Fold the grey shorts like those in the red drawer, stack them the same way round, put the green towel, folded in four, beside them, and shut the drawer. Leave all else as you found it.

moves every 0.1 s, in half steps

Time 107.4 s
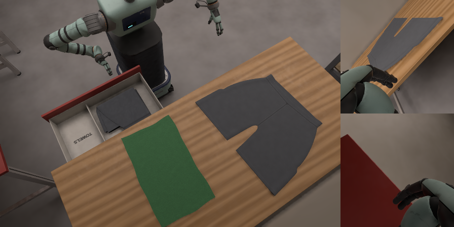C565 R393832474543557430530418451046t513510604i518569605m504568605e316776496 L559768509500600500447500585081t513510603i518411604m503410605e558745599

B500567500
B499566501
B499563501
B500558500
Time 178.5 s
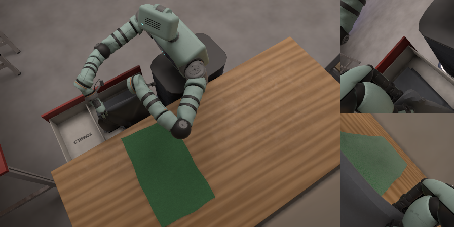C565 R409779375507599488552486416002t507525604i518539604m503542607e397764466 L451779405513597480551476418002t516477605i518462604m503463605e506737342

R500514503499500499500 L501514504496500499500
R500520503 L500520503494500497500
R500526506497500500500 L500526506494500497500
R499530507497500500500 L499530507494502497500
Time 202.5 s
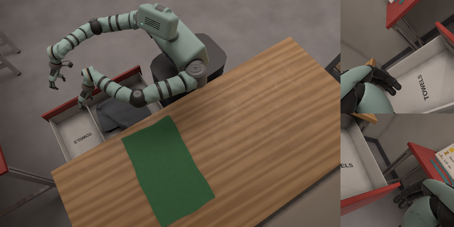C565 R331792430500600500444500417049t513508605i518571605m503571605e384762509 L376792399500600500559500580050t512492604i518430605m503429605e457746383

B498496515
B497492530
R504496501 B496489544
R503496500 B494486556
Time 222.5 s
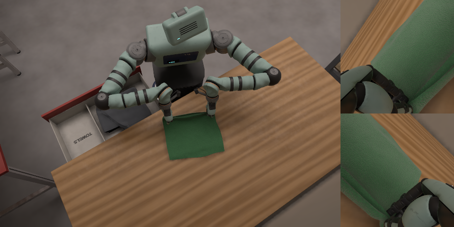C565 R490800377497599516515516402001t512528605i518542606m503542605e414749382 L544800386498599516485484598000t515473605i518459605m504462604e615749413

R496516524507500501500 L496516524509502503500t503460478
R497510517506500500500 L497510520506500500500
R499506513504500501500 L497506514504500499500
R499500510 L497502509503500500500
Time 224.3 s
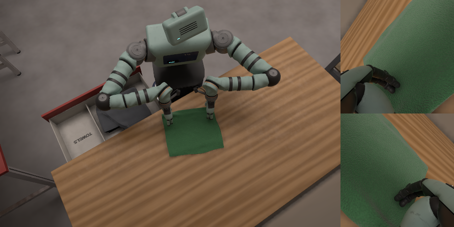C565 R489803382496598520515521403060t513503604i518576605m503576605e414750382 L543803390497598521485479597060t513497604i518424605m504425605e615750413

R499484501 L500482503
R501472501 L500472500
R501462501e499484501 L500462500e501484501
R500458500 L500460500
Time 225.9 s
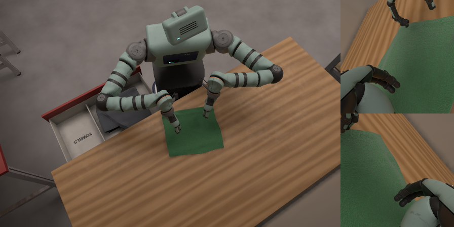C565 R497790364492599512555515418060t513503604i518576605m503576605e414753382 L540790387503599513529486595060t513497604i518424605m504424605e619750417

R521496464496466496500e511538497 L489496500496534501500e503532506
R520496469496468496500e516536496 L489498500496532501500
R518498473494472497500 L489498500496528501500
R520496477494472497500 L489496500497526503500
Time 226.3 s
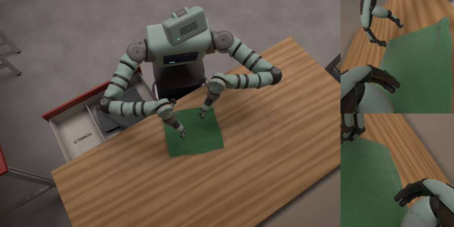C565 R502790356492599507574511434060t513503604i518576605m503576605e417760381 L538790386505599509551490585060t513497604i518424605m504424605e619755418

R520496480497472497500 L486496500499526501500
R520498480497474497500 L484498502499526501500
R520500480497474497500 L484498502497526503500
R521498481499474496500 L484498502497528503500
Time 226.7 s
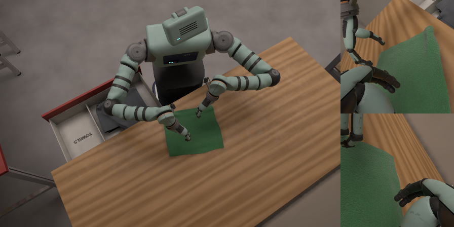C565 R506790351492600504587509451060t513503604i518576605m503576605e421763380 L535790386506600506568492573060t513497604i518424605m504424605e619759418

R522498483499474496500 L483500503497526503500
R522500483497474497500 L482500502497526503500
R522498483497474497500 L479500502497526503500
R523498486499474496500 L477500503497526503500
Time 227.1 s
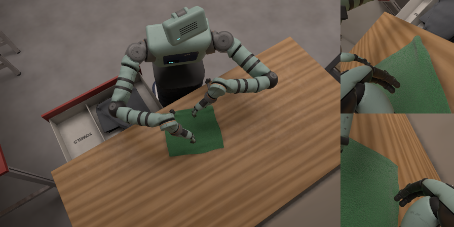C565 R512790347494600502595506470060t513503604i518576605m503576605e427766378 L531790386505600503582494558060t513497604i518424605m504424605e617762416

R524500487499474496500 L477500503499526504500
R525502486499474496500 L477500503500526503500
R527502487499474496500 L476502504499526501500
R525502488500474497500 L476502504497526503500
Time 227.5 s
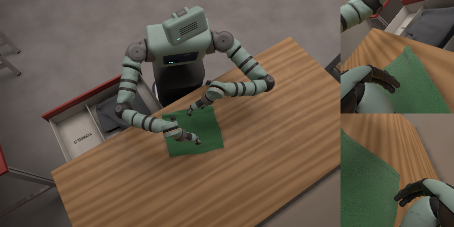C565 R518791343497600500599503490060t513503604i518576605m503576605e435767377 L526791386503600501592496540060t513497604i518424605m504424605e613766413

R527502490500474497500 L475502503499526504500e477528489
R525500491499476496500 L476502504499526504500
R521500493497480497500 L479502504500522503500
R517502497499484499500 L482500504499516501500
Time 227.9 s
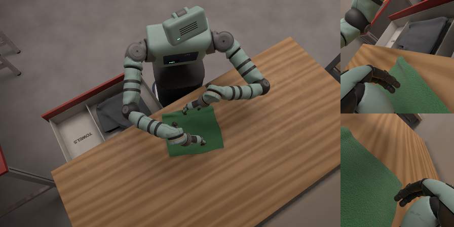C565 R523792340499600500600501509060t513503604i518576605m503576605e444767376 L520792386501600501598499521060t513497604i518424605m504424605e609770411

R513500498500488497500 L486500503499512501500
R507498499499492499500 L492500503499508501500
hold
hold
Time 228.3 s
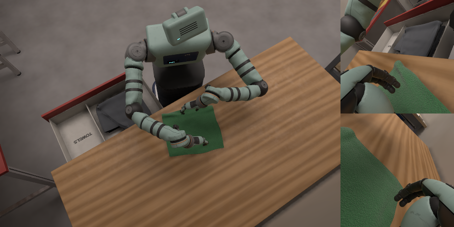C565 R526793340500600500599500516060t513503604i518576605m503576605e447767376 L518793386500600500599500515060t513497604i518424605m504424605e607771410

L499496501
hold
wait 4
R497506503 L499506504
R497516503 L497518506500498500500
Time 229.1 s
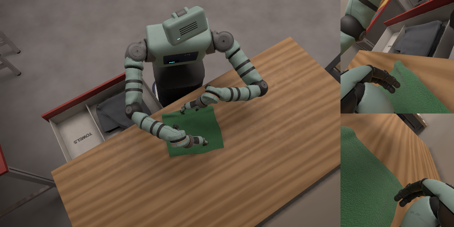C565 R525793340500600500599500515060t513503604i518576605m503576605e447768376 L518793387500600500599500515060t513497604i518424605m504424605e607772410

R499526504500498500500 L494526506
R500532506 L493532507500498500500
R500536506500498500500 L493536507500496500500
R500534506500496500500 L494534506
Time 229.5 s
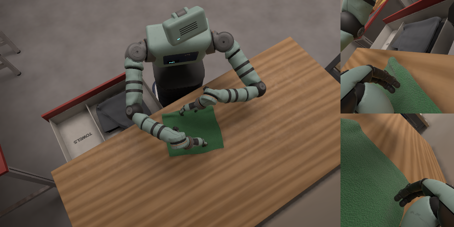C565 R525801340500600500599500517060t513503604i518576605m503576605e447772378 L517801387500600500598500517060t513497604i518424605m504424605e606777412

R499528504 L497528506
R499520504 L499520504
R499512504 L499512501
R499508501 L499508501
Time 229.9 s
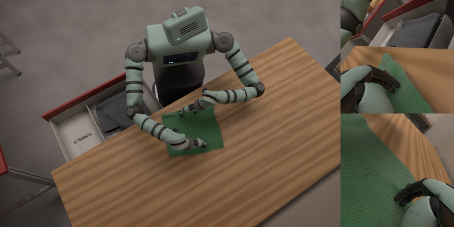C565 R525806341500600500598500518060t513503604i518575605m503576605e447775379 L517806388500600500598500518060t513497604i518424605m504425605e606781414

R499506501 L501506501
L501506501
L500506500
Rt501500501 L500506500501500499500
hold
Lm500500501
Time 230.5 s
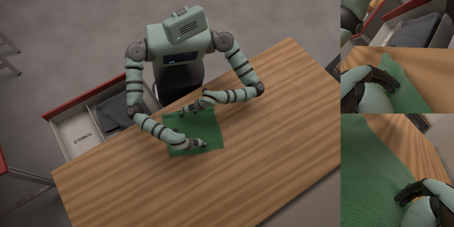C565 R526806341500600500598500518060t512503605i518575605m503576605e447775379 L517806388500600500598500518060t512497604i517424605m503424605e606781414

Rt501503500i500496500m500497500 Lt501496501i500503500m500503501
Ri500494500m500495500 Lt501494500i500505500m500505500
Ri500494500m500495500 L500504500m500505500
Rt500505500i500494500m500495500 Li500506500m500505500
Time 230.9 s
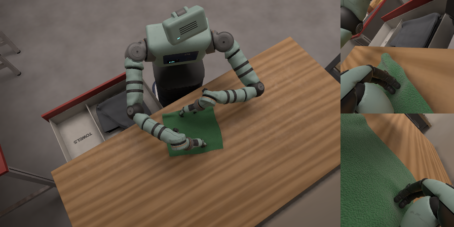C565 R526806341500600500598500518057t512503604i518572605m503572605e447775379 L517806388500600500598500518055t513495604i517427605m503427605e606781414

Ri500494500m500495500 Lt500495500i500506500m500505500
Ri500494500m500495500 Lt500494500m500505500
Rt501505500i500494500m500495500 Li500505500m500505500
Rt501506500m500495500 Lt500494500i500505500m500505500
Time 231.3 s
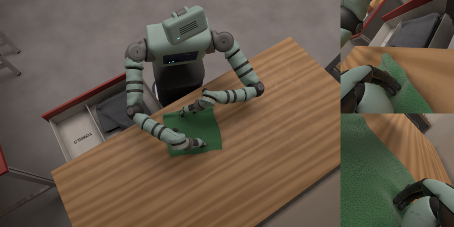C565 R526806341500600500598500518050t512505604i518568605m503567605e447775379 L517806388500600500598500518049t512493604i517431605m503431605e606781414

Ri500495500m500495500 Lt500494500i500505500
Rt501506500i500495500m500495500 Li500505500m500505500
Rt500506500m500495500 Lt501495500i500505500
Ri500496500m500495500 Lt501495500m500504500
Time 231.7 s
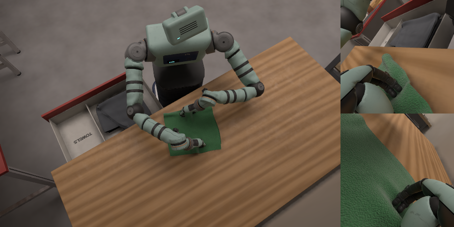C565 R526806341500600500598500518043t512507604i518565605m504562605e447775379 L517806388500600500598500518043t512490604i517434605m503434605e606781414

Rt500506500i500496500m500495500 Li500505500m500504500
Rt500506500m500495500 Lt500495500m500504500
Rt501506500i500496500m500495500 Lt500495500i500505500m500504500
Rt501506501i500496501m500495500 Li501505500m500504500
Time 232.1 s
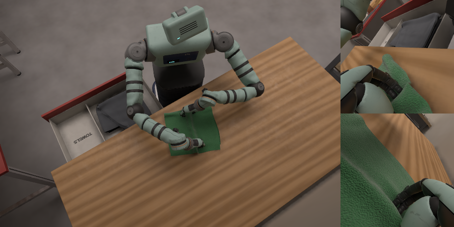C565 R526806341500600500598500518036t512510604i518561605m504557606e447775379 L517806388500600500598500518038t512488604i517438605m503438605e606781414

Rm500494500 Lt501495500m500504500
Rt501506500i500496500m500494500 Li500505500m500504500
Rt500506500i500494500m500494500 Lt501495500i500505500m500504500
Rt500507500i500493500m500494500 Lt500495500i500505500m500504500
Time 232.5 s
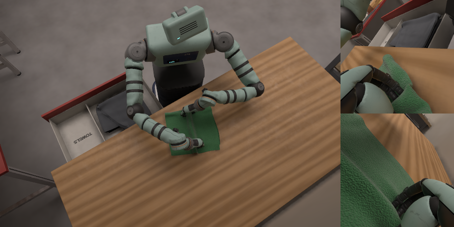C565 R526806341500600500598500518029t512513605i517558606m504551606e447775379 L517806388500600500598500518032t512486604i518442605m503442605e606781414

Rt500507500m500494500 Lt500495500i500505500m500504501
Rt500508499i500493499m500494499 Lt500494500i500505500m500504501
Rt501508499i500493499m500493499 Li500506500m500504500
Rt501508499i500493499m500493499 L501506501t501494500i500506500m500505500
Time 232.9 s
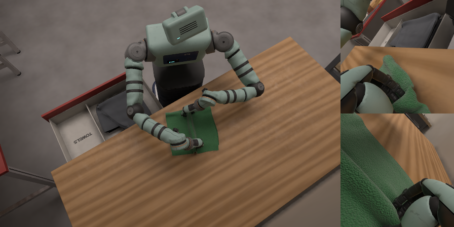C565 R525806341500600500598500518018t512517605i518551605m503544606e447775379 L517806388500600500598500518025t512484605i518446606m503445605e606781414

Rt500502500i500495500 Lt501494500i500507500m500505500
Ri500495500m500494499 Lt501493500i500507500m500505500
Ri500495500 Lt501493500i500508500m500505500
Ri500494500 Lt501492500i500509499m500506500
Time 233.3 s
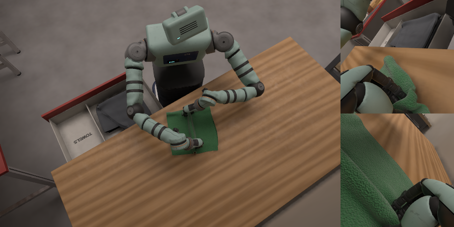C565 R526806341500600500598500518014t512517605i518548606m503540606e447775379 L517806388500600500598500518017t512480605i518451607m504450606e606781414

Ri500493499 Lt501492500i500503499m500506500
Rt501513498i500493497m501496498 Lt501496499m500506499
Rt503527493i499485493m501492496 Lm500506499
Rt504539484i498478487m501488493 Lt501487497i500508497m500504498
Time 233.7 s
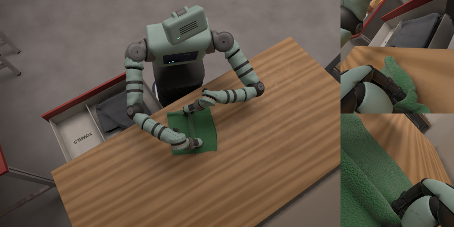C565 R525806341500600500598500518005t513522604i519542605m504537605e447775379 L517806388500600500598500518013t512480605i518453606m503454606e606781414

Rt505539482i497477486m501488492 Lt503473491i499517493m500507496
Ri497480488 Lt505461483i498524488m501511493
Rt505535482i498480488 Lt506460480i498524487m501512493
Rt505536482i498479488
Ri498478488
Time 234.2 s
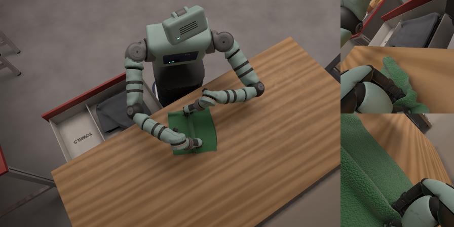C565 R525806341500600500598500518002t512525604i517541604m504537605e447775379 L517806388500600500598500518005t512474605i517457605m504456605e606781414

Rt505536482 Li498524487
Rt505537482i498477487 L500504500t506462480i498525486m501512494
hold
Lm502513494
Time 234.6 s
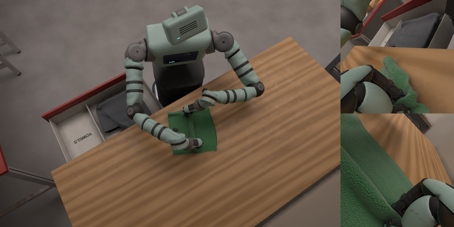C565 R525806341500600500598500518001t512525604i517540605m504538605e447775379 L517806388500600500598500518004t512474605i517458605m501457604e606781413

Rt505537481i497477486 Lt506460479i497525485
hold
hold
hold
Lm503512493
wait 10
R499498501 L501500501
R500492500 L501492501
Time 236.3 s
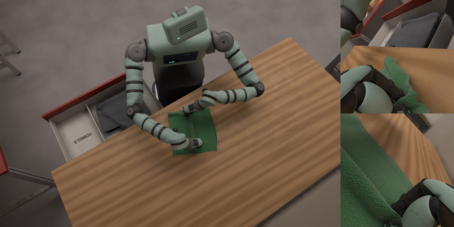C565 R525806341500600500598500518001t512525604i518540605m504538605e447775378 L517806388500600500598500518004t512474605i518458605m502457605e606780413

R500482500 L500484503e499498499
R499472501 L500474503
R499464504 L497466503
R499460504 L497460503
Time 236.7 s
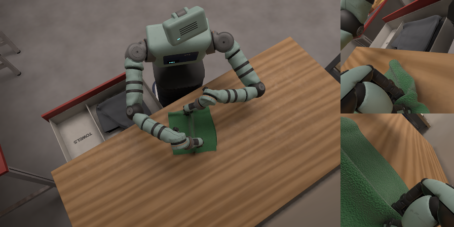C565 R526801341500600500598500518001t512525604i518540605m504538605e447772378 L517801388500600500598500518004t512474605i518458605m502457605e606777412

R500460503 L497460503
R501460501 L499460501
R501462501 L499460501
R500460503 L497460503
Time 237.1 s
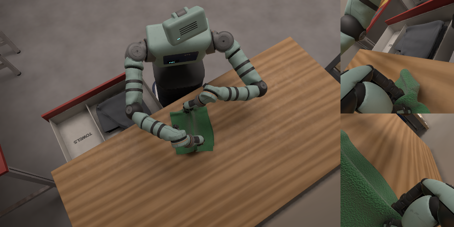C565 R526792341500600500598500518001t512525604i518540605m504538605e447767376 L517792388500600500598500518004t512474605i518458605m502457605e606771409

R499460501 L497460503
R500460503 L497462503
R500460503500502500500 L497462503
R499460504 L497460503
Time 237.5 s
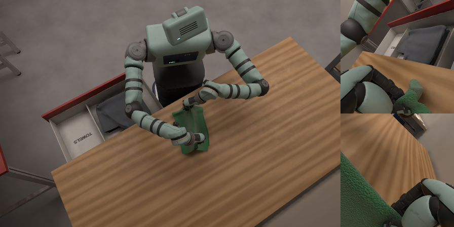C565 R526784341500600500598500517001t512525604i518540605m504538605e448762375 L516784388500600500598500518004t512474605i518458605m502457605e606764407

R500460506 L499460504500502500500e494482492
R500460506 L499460504
R500460506500502500500 L496460504
R500460506 L496462504500502500500
